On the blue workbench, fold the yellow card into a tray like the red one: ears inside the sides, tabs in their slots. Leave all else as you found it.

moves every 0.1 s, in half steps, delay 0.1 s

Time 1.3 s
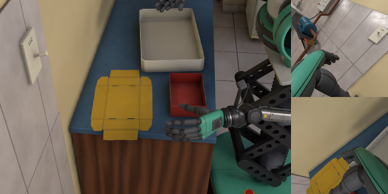C540 R520673570450554432436530571096t515488623i521606624m504606625r487607622l472604602e565663666 L522706467408512538539517590096t515512623i521394624m504394625r487393622l472396602e657722486

hold
B500504500
B500515500
B500528500
B500540501
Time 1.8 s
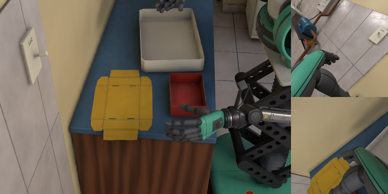C540 R520674568450553432436530570096t515488623i521606624m504606625r487607622l472604602e565663663 L522705465408512538539518590096t515512623i521394624m504394625r487393622l472396602e658722483

B500547501
B500548501
B500543500
B499533500
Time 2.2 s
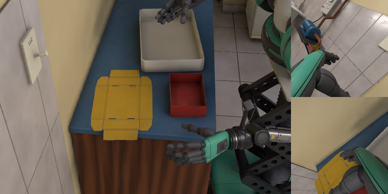C540 R521673546450554432436530571096t515488623i521606624m504606625r487607622l472604602e565663645 L523706443408511537539517590096t515512623i521394624m504394625r487393622l472396602e658722465

B499520500
hold
hold
R499500508
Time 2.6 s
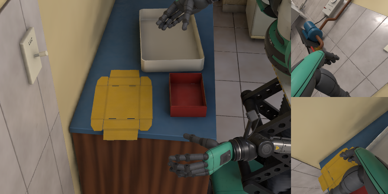C540 R521673539450554432436529571096t515488623i521606624m504606625r487607622l472604602e566663635 L523706436408511538539517590096t515512623i521394624m504394625r487393622l472396602e659721455

hold
hold
hold
hold
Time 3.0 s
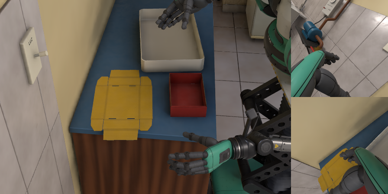C540 R521673540450554432436530571096t515488623i521606624m504606625r487607622l472604602e566663635 L523706437408512537539517590096t515512623i521394624m504394625r487393622l472396602e659722456

hold
hold
hold
hold
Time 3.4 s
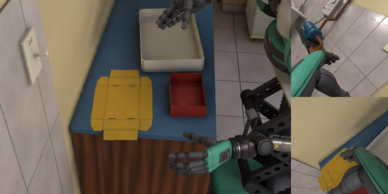C540 R521673540450554432436530571096t515488623i521606624m504606625r487607622l472604602e566663635 L523706437408512537539517590096t515512623i521394624m504394625r487393622l472396602e659722455

R500510500e491538492 L500510500e496512511
R497528500e480590481 L500526500e494530525
R495546497e468644459 L497546500500500497500e491546530
R489560499500500497500e472688435 L497554500e492550529
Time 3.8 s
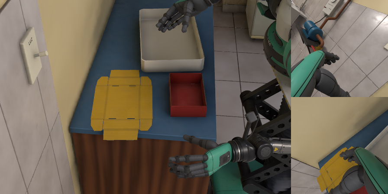C540 R521677540450554432436530570096t515488623i521606624m504606625r487607622l472604602e564671634 L523710437408512537539517590096t515512623i521394624m504394625r487393622l472396602e658724458

R486576501499502493500e483662450 L499552498e494548525
R486578501498502491500e491606479 L500544500e495546522
R487566500501500494500e488568494 L501532502500500503500e493544521
R492546499499500496500e478552492 L503518500e492544519
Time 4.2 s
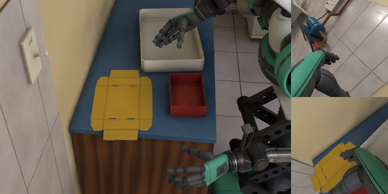C540 R518693540453556432437533571096t515488623i521606624m504606625r487607622l472604602e560702625 L523721437408513538539517590096t515512623i521394624m504394625r487393622l472396602e656734463

R497520500 L503504500e494528515
R500504500500500500500
L502494499
hold
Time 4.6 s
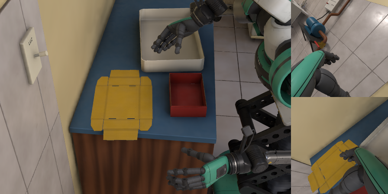C540 R517697540454557432438534570096t515488623i521606624m504606625r487607622l472604602e557709624 L523722437408512538539517590096t515512623i521394624m504394625r487393622l472396602e655741466

R500502500 L500502500
hold
Lr500504501
Li501500500m501500500r500524499l501512505
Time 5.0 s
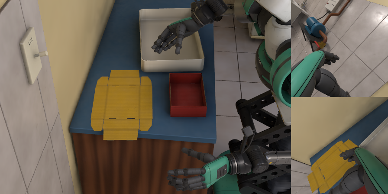C540 R517697540454557432438534571096t515488623i521606624m504606625r487607622l472604602e558709624 L523722437408512538539517590096t515512623i521394624m504394625r487393622l472396602e655740466

Li502500500m502500500r501557481l504543504
Li502500500r502558455l507562480
Lr503536451l505548456
Lr501510466l502520458
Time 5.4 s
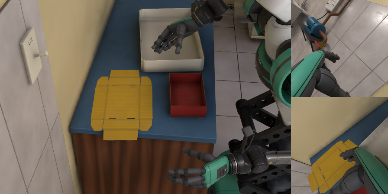C540 R517697540454557432438534571096t515488623i521606624m504606625r487607622l472604602e558709624 L523722437408512538539517590096t515512623i523395624m506394625r489457589l478453595e655740466

Ll500502479
Lr500500495l500499493
Ll500499497
Ri499500500m500490500r500497501 Lr500499499l500499497
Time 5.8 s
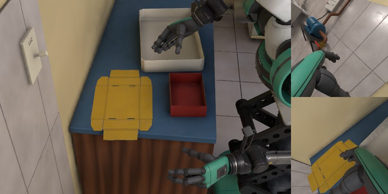C540 R517697540454557432438534570096t515488623i521606624m504606625r487607622l472604602e558709624 L523722437408512538539517590096t515512623i523394624m506394625r490460567l478462562e655740466

Ri497500500m500466493r500476499l501488505
Ri495500500m501446471r501442481l504457504 Ll501500499
Ri495500500m502452457r502441455l507438480
Rm501475463r502464451l505452456
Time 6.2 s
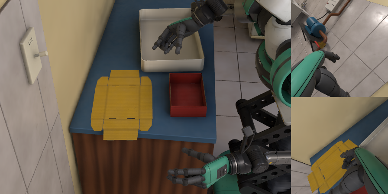C540 R517697540454557432438534571079t515488623i517605624m505558606r488560612l474573609e558709624 L523722437408512538539517590096t515512623i523394624m506394625r490460566l478461559e655740466

Rr501490469l502480458
Rm501498493l501498479
Rm501500495
Rt500502501i500498501r501500498l501500498 Li500502501
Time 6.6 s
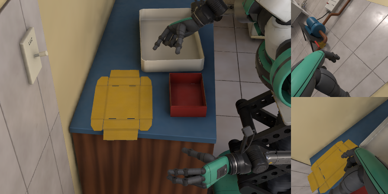C540 R517697540454557432438534571072t515488623i515605624m506543578r490539570l479538563e558709624 L523722437408512538539517590096t515512623i523394624m506394625r490460566l479461559e655740466

R490506503506496498500r501500498 L487502513496506498500t500498501i500503501m500501500
R472514507516488495500t500501500i500496501r500501496l500501497 L466506532488516494500t500491503i500507502m500505501r500500499l500500499
R461520508522480493500t500502500i500499500 L454508544483522491500t500496501i501503500m500505500r501500500l501500500
R459522507524478491500t500513503i500490503m500500498 L449508548481526489500t500495501i500501500m500501500
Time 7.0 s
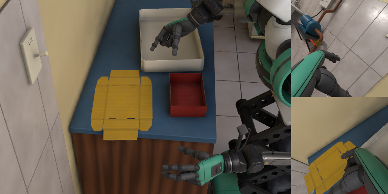C540 R514700541459563434434530569069t515489623i515602625m507544575r490539567l479539560e558708625 L519723441411517543546521586094t515508624i523400626m506397626r490460565l478461559e653741462

R463524509522480493500t500505501i500497500m500500499 L452508548481526489500t500485502i500505501m500505500r500500499l500500499
R465522507522482495500t500506502i500491502 L453508547481524489500t500499500i500502500m500502500r499500500l500500501
R468522505522480495500t500514502i501484501m500500498r500501498l500500498 L454506549481524489500t500502499i500503500m500504500l500500501
R471524502523480497500t500500499i500504498m500500501r500501500l501500500 L453506550481526489500t500504498i500501499m500504500r500500501l500500501
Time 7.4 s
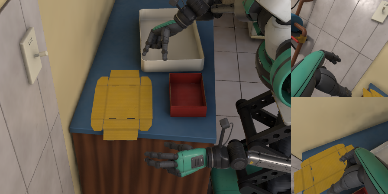C540 R506705542472575440426522563054t515498626i515590628m507544574r490540566l479539559e558706626 L509726452422530555562528573083t515500626i523403626m506401626r490460565l479461559e645742447

R474524503523480497500r500500501l500500501 L454506549480526491500t500499499i500503500
R477524500523480497500t499494498i499514497l500500501 L454504549481524492500t500497500i500503500m501504500
R479524499522482498500t500501499i500502497 L454504549481524492500t500496500i500504500m501504500
R482526496522482498500t500504500i500498498 L457504549481526492500t500496500m500504500
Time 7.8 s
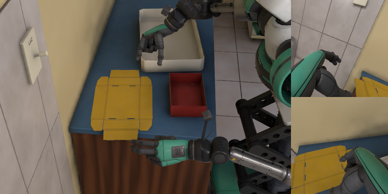C540 R502711543482585450417515554055t515499625i515592627m507544574r490540566l479539560e557704626 L499728463435543563576532556080t515501625i523406626m506406626r490460566l479461560e632739433

R485524497522480498500t500504500i500497497 L460504549482526494500i500503500m500505500
R488524494521480501500t500504498 L460504549482524494500t500497500i500504500m500505500
R491526495521480501500t500504496i500496492e495490497 L458502551482524494500t500496500m500505500
R492526493520480502500t500505493i500495493 L460500549482526494500i500504500m500505500
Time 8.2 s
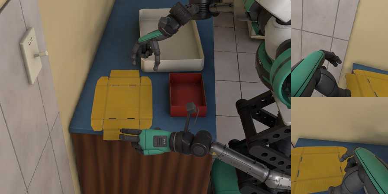C540 R499717542489592462410507544047t515504624i515589624m507544574r490540566l479539560e555703624 L491729473450555567586534537070t515496625i523411626m506412626r490460566l479461560e616733422

R495526491520480502500t500504493i500496492 L463502550481526495500t500497500i500504500m500505500
R499528488520480502500t500504492i500497493 L463502550481524495500t500496500m500505500
R501526489520480502500t500505491i500496492 L464500551482524496500i500504500m500505500
R503526488519480505500t500506498i500496500m500500499r500500499 L465500553482526496500t500496500i500504500m500504500
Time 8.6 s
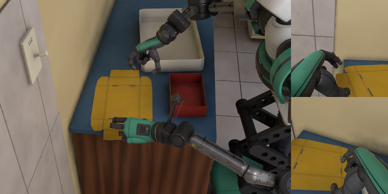C540 R498723541492597475405500530038t515511614i515582613m507544574r490540566l479539560e554702623 L483731483464566566593534516060t515492625i523416626m506418626r490460566l479461560e599725418

R507526487519480505500t500512497i501489498m500500497r500500497l500500498 L467500554482526496500t500496500i500504500m500505500
R509528485519480505500t501504495i501496496m500499500r500501500l501500500 L467500554483526498500t500496500i500504500
R510528484518480506500t501500495i501500495r500500501l500500501 L468500553483526498500t500496500i500505500m500505500
R515528483518480506500t500497497i500501498m500500502 L470498552483526498500t500496500i500505500
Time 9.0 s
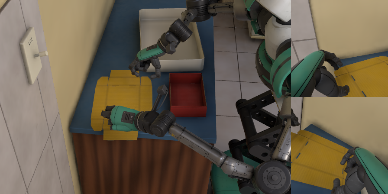C540 R499729538491599488401493515025t516519608i516574609m507543573r490540565l479539559e553702621 L477732494478575562594532494050t515487625i523421626m506423626r490460566l479461560e584722421

R518528481516478508500t500504499i500496500 L471498551483524498500t500491500i500506500m500505500
R518530481516478508500t500506498i501494498m500500499r500500499l501500499 L471498551482524499500t500495500i500506500
R514522486512484506500t501513496i502487495m500500497r500500497l501500497 L471498551482524499500t500495500i500506500m500505500
R508510494t501500500i500499500m499500500r500500501l501500500 L474498551483526501500t500495500i500505500
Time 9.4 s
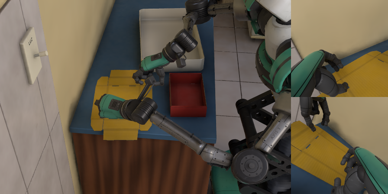C540 R502735535487599499401487499020t516523606i517570606m507543574r490540565l479539559e552704619 L471732504490583554592528473037t515480625i523428626m506429626r490460566l479461560e571720430

Rt501503500i501496500m500500499r500500499l500500499 L476500550483526501500i500505500m500505500
R501500502500500500500t500495502i499506503m500500502r500500502l500500502 L476498550483524501500t500495500i500504500
Rt500497501m500500501r500500501l500500501 L476496550483524501500t500494500i500505500m500505500
L478498550483526501500t500494500i500504500
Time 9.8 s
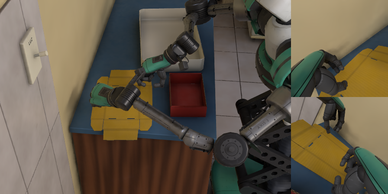C540 R503736535486599500401486497017t517524606i517569607m506543574r490540566l479539559e552704619 L465732514500590545585524453026t515475625i523434626m506434626r490460566l479461560e559715441

L480498549484526502500t500494500i500505500m500505500
L480496549484526502500t500497499i500503499m500502499
R502498499 L482496548484524502500t501486496i499508498m500508497r500500498l500500498
L483496549484524502500t499497500i500503500m500503500r499500500l501500500
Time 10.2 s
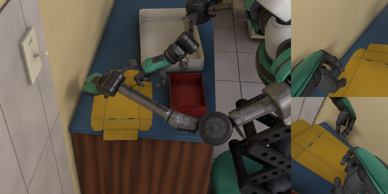C540 R503736535486599500401486497020t517522606i517571608m506543574r490540566l479539560e552704619 L461732524507594533574517435013t516468624i523440625m506439625r490460566l479461560e549708454

L489496537488518501500t499499501m500502501r500500501
L494496518494510502500t500495499i500503499m500503499r500500501l501500500
L498500501498502501500t502478491i498512496m499511495r500500497l500500498
Lt500501500i501499500m500499500r500500499l499500500
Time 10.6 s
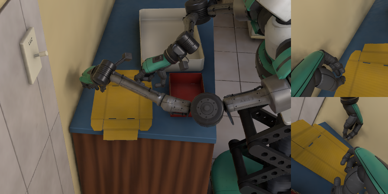C540 R503735535486599499401486497020t517522606i517571608m506543574r490540566l479539560e552704619 L459732530510596525566513426000t516460623i523445624m506445624r490460566l479461559e544701466

Lm500496502r500500501l500500501
hold
R498506501 L500506500
R497530500e502504503 L499532498t500501501
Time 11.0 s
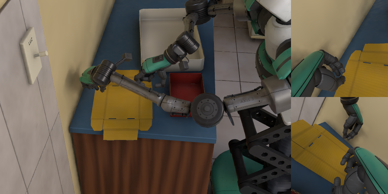C540 R503735535486599499401486497020t517522606i517571608m506543574r490540566l479539560e552704619 L459732530509596526566513426005t515463624i524443625m506443625r490460566l479461560e545701466

R496554501 L497558500500498500500
R496554501 L497558500
R498542501 L497544500
R502532499 L500534500
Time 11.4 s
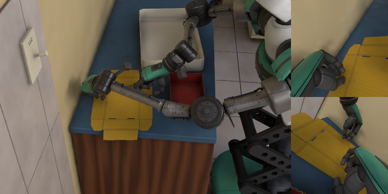C540 R502745535487599500401487497020t517522606i517571608m506543574r490540566l479539560e553706620 L458742529509596526567513427006t515463625i524442625m506443625r490460566l479461560e545704467

R502528499 L503530500
R500518500 L503530500t499501500
R497510502500500500500 L500530503
Lt499504501
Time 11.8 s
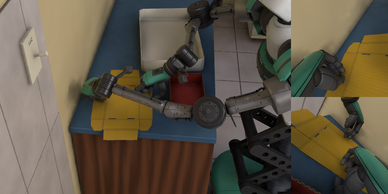C540 R503749534486599499401486497020t516523605i517571608m506543574r490540566l479539560e555709619 L458744529508596526567515427004t516461623i524442625m506443625r490460566l479461560e546705468

Lt499504501
R494508499t500499502 Lt499502501
R488504491 L500526503t500497499i499502499m500502499r500500499l500500499
R482502486 L500524503t500492498i499504499m500504499r500500497l500500497
R473502491t502498502 Lt501490497i499505499m500505498l501500497
R472502497 L500520500t501491497i499504499m500504499r500500497
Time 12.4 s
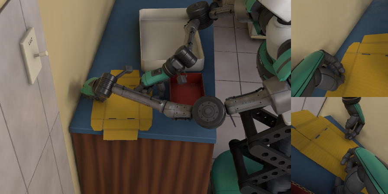C540 R501749533486599499401486497020t515523606i517571608m506543574r490540566l479539560e554709618 L458744529508596526567514427000t516459622i523444624m506444623r490460565l479461558e546705468

R477504500 Lr500500497l501499497
Rt502502500 Lt500497499m500501501
Lt500499500i500501500m500500502r500500497l500500498
R488506501t502504499 Lt500501500r500499497l500500498
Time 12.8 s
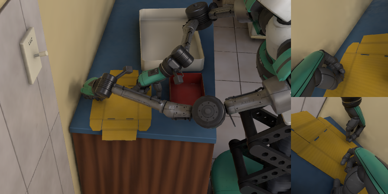C540 R499748533487599499401487496024t516519608i517571608m506543574r490540566l479539560e553709617 L458744530508596526566515427000t516455622i523446624m506447622r490460561l479460555e546705468

R490504500t502505499 Lt500503501i501500500m500499502
R493496501t502506499 L500522497t500504501m500498502l500499499
R493482501t502507498e494486502 L500524497i500499500r500499500l500499500
R493466501t502508498 Lt499504502m500497503r500499502l500500502
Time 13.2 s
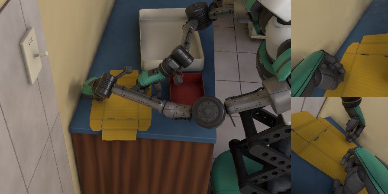C540 R499748533487599500401487496024t517518608i517571608m506543574r490540566l479539560e553709617 L458744530508596526566515427000t516456622i524445625m506447622r490459558l479460553e546705468

R488454501t502508497 Lt500502501i499500500m500498502
R483450501t501508497 Lt500500501i499502499m500500502r499500500l501500500
R479448499t501509497 Lr500500498l500499498
R474448500 Lt500502501m500499502
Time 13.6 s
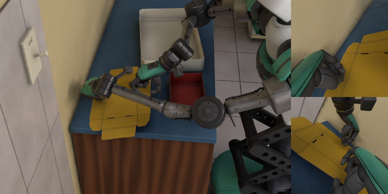C540 R498740533486599499401486496023t517520607i517571608m506543574r490540566l479539560e551705617 L458744530507596526566515427000t516455622i523444625m506446622r490458560l479460554e546705468

R470452501t501509498 Lt500503501i500501500
R466454502t501509498 Lt500504501i501500500m500498502r500500501l501501501
R466460502e488474491 Lt499505501r500500502l501501502
R474478500 Lt499506502i500499501r500500503l501501502
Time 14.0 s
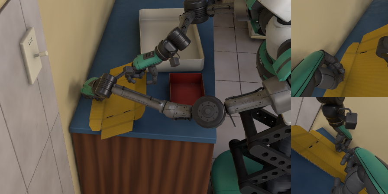C540 R494729533486599499401486497021t517521606i517571608m506543574r490540566l479539560e549701615 L458744530507596526566515427000t516455622i523444625m506446622r490458558l478459553e546705468

R490502500t501506500i500502500 Lm500497503l500500502
R516534500 Lt500503501i499501500m500498502
R537558501t501502501i500503500 Lt500504501
R541570506500500503500t501501501 Lt500505502
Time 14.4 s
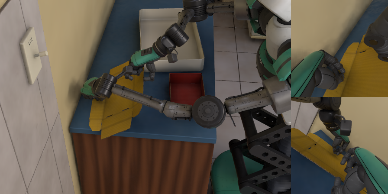C540 R494728532486599499401486497021t516523605i517573608m506543574r490540566l479539560e548700615 L458744530507596526566515427000t516455622i523444625m506446622r490458561l479460555e546705469

R533570510499500506500t500498501 Li501500500m500497503r500501500
R518572519500500510500t499493501i499502500e527524527 Lt500504502m500498503
R499568524500500513500t499494500
R473544521t499495500i499502500
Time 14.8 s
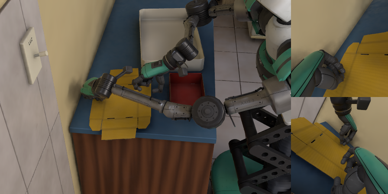C540 R501742535481598499402481497023t517522607i517575608m506543574r490540566l479539560e553706620 L458744530508596526566515427000t516456622i524444625m506447622r490459561l479460556e546705468

R459518512500500503500 L502518496t499505502m500497503
R467502503 L502490496t499506502r500500501l500501501
R486502501t500499500 L505466496498504497500
L514464492497514502500t500505501i500499500m501497501r500500502l500500501e497486480
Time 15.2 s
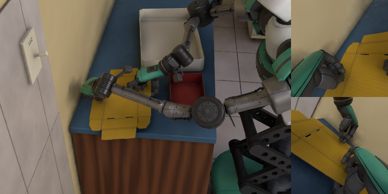C540 R495748538478597499403478497028t516517607i516577608m506543574r490540566l479539560e555708621 L458744529508596526567514427000t515458623i524444625m506446624r490459562l478460556e546705468

L529480485495526507500t500504500i500497500m501497500l501500502
L534496478492532509500t500506500i500495500m500495500r500501503l501501502
L532498480492534509500t500503500i500497500m500497500r500500502l500500502
L534500481492534509500t500506500i500495500m500495500r500500502
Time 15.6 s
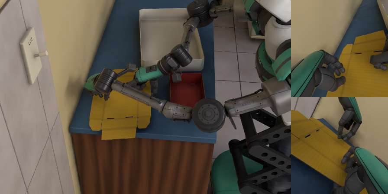C540 R495748538478597499403478497029t516517607i516577608m506543574r490540566l479539560e555708621 L463739526508598520554513417009t515465624i524441625m506441625r491460564l479461558e546704463

L534498481492534509500t500503500i500497500m500497500l500500501
Rt500499500 L534498481492534509500t500505500i500495500m500495500
L534498481492532509500m500497500
L534498481492532509500t500505500i500495500m500496500
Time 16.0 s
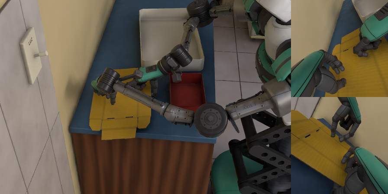C540 R495748538478597499403478497029t516517607i516577608m506543574r490540566l479539560e555708621 L470738522505599513530511405018t515470624i524437625m506436625r491460566l479461560e547705459

L534502481492532509500i500497500
L530516484494526505500t500504500i500497500m500497500
L526530487495520504500
Rt500498501 L515538493
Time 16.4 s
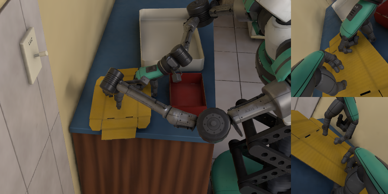C540 R495748538478597499403478497029t516517607i516577608m506543574r490540566l479539560e555708621 L476739518501600506508506401028t515474624i524432625m506432625r491460566l479461560e548706455

L506538498
L503528500
Lt501501501
hold
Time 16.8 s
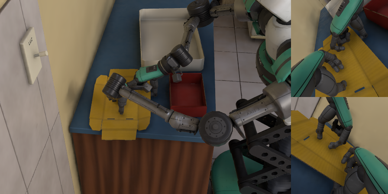C540 R495748538478597499403478497028t516517607i516577608m506543574r490540566l479539560e555708621 L478743517499600505504505400029t513475623i524431625m506431625r491460566l479461560e549708455

Rt499497500 Lt503501501
Lt503502501
R494496499t500499500i501498499
R489484496502500499500t500505500i501492498m500500498r500501498l500500498
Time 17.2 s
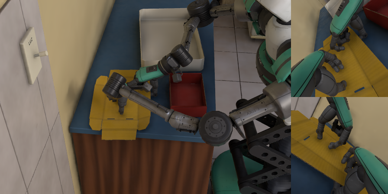C540 R495748537478597499403478497028t516517607i516577608m506543574r490540566l479539560e555708621 L478744517499600505504505400029t514475624i524431625m506431625r491460566l479461560e549708455

R482470496499500496500t501512498i502487496m500500497r500500497 Lt503502502
R475462497498500491500t502521494i503483493m500500497r500500497l501500497
R466464499500502490500t503517495i502490496m500500497r500500497l501501497e482474486 Lt504502501
R456472499500502490500t501496500i498508504m500500502r500500502l500500502 L500524500t504502501
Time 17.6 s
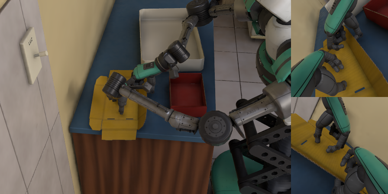C540 R493743537481598499402481497014t515525607i518564603m506543571r490540564l479539557e554706620 L478743517499600504504504400029t514475624i524431625m506431625r491460566l479461560e549708455

R452484500501500492500t501491501m500500502r500500502l500500502 Lt505502501
R450504501t500491501m500500502l500499502 Lt505503501
R453518502t500497500m500500502r500500502l500500501
R461526503l500500501
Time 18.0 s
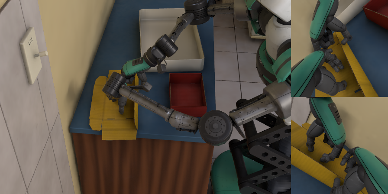C540 R484740537487599500401487497022t517520606i517571607m506543572r490540565l479539558e550703616 L478743517499600504504505400029t514475624i524431625m506431625r491460566l479461560e549708455

R474524503 Lt506503501
R486514501t499502500
R497498502
R506476501t499503500 Lt507504501
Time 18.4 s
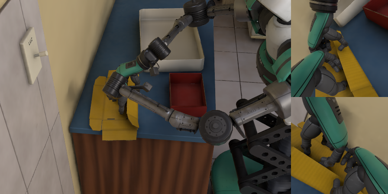C540 R479743537487599500401487497024t517518606i517572607m506543574r490540566l479539559e550704614 L478743517499600504504505400029t513475624i524431625m506431625r491460566l479461560e549708455

R507456499500496500500t499503500e496478508 L502520496
R506448495502488499500t499503500e493470508 L505514491
R498462491503480495500 L510510484
R490482487505472491500t500501500 L515510478
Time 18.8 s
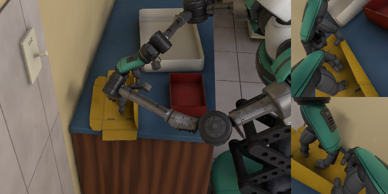C540 R480736537487599500401487493021t516522606i517572607m506543574r490540566l479539559e549700616 L478743517499600504504504400029t515474624i524431625m506431625r491460566l479461560e549708454

R486496486504466489500 L519510475
R486500486504464489500 L524510479t502505501e518510465
R486502486505464491500 L529510482t501505501
R486502486505466491500t500499500 L532510482t500506501
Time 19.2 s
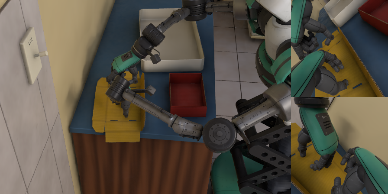C540 R479733534494600501405495470020t516523606i517572607m506543574r490540566l479539559e548697615 L482743513499600505504505400029t519475625i524431625m506431625r491460566l479461560e552710449

R486502486505466491500 L526514487t499505501
R486502486504464489500 L512520493
R484504487506464488500 L503524498t499505500
R483504485507466489500
